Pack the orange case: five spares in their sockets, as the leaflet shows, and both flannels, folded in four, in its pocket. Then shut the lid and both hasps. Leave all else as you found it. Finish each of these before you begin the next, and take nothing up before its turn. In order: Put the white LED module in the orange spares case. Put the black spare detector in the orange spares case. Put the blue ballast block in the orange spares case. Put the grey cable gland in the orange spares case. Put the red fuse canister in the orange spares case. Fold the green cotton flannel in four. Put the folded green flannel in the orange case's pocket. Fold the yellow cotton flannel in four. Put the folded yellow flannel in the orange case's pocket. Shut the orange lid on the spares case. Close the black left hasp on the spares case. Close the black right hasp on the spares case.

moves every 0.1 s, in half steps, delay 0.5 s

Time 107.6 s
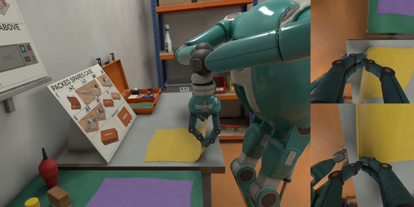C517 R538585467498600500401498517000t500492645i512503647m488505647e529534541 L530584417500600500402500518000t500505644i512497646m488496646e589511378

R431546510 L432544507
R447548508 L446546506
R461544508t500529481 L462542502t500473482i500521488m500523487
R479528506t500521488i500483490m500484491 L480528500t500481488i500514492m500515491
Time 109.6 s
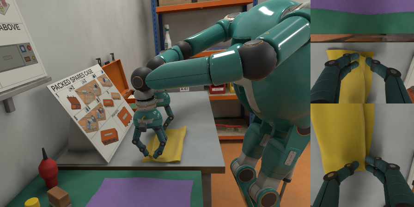C517 R495595473498600501402498517014t500484645i512515646m488515647e528531540 L487593422500600500402500518015t500517645i512485646m488485647e558525400

R514494502498550500500t500492500 L545448491500528500500
R521508504498562498500e496512515 L557452490502534500500
R520508502498562498500 L557452490502534500500
R519508504498562498500 L557450490500534498500
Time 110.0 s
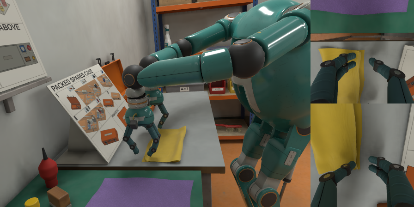C517 R490592474498600501402498517031t500475645i512523646m488523647e528528538 L482590424500600500402500518031t500525645i512477647m488477647e554524404

R521508504498562498500 L557450490500534498500
R521508504498564498500 L557450490500534498500
R520508502498564498500 L555450488502534498500
R519510504498562498500 L555450490502534498500
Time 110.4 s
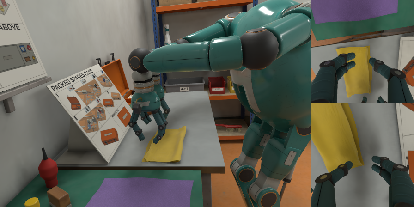C517 R493589474498600500412498547047t500468645i512531647m488531647e526528541 L489578422499600500406499534032t500525645i512476647m488476647e560518396

R519508504498562498500e501516512 L555452490500534498500
R519508504498564498500e501516512 L555452490500534498500
R518506502498558498500 L551454490502532498500
R512506501500536498500 L533472492502520500500
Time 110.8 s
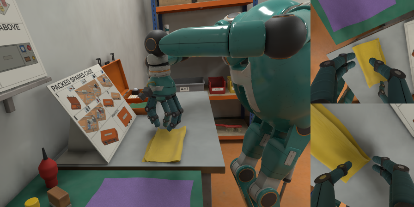C517 R497590475499600499442500582048t500467645i512532647m488532647e527532544 L502567420499600499418500557032t500525645i512476647m488476647e570511388

R504502500500514498500 L512490497500508500500
hold
hold
hold
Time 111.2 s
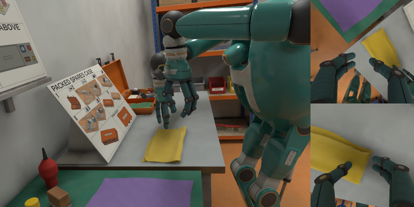C517 R501592476499600498486502599048t500467645i512532647m488532647e527536547 L514557418500600499435500576032t500525645i512476647m488476647e579504382

hold
R506516499502496502500
R508528501
R508522499500496500500
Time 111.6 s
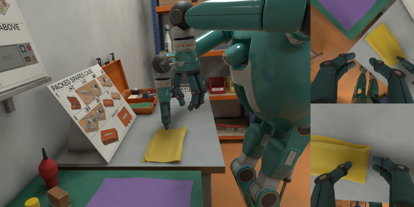C517 R503593476500600497502503600048t500467645i512532647m488532647e528538548 L519553417500600500443500582032t500525645i512476647m488476647e583502381

R502508500
hold
hold
hold
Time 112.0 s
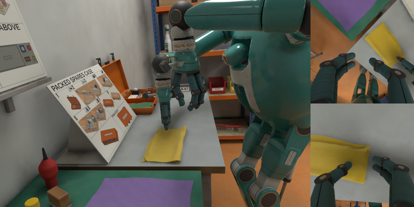C517 R503594476499600498501502600048t500467645i512532647m488532647e528539547 L518553417500600500443500582032t500525645i512476647m488476647e583502381

R500502500
R500504500500502500500
R500504500
R500504500
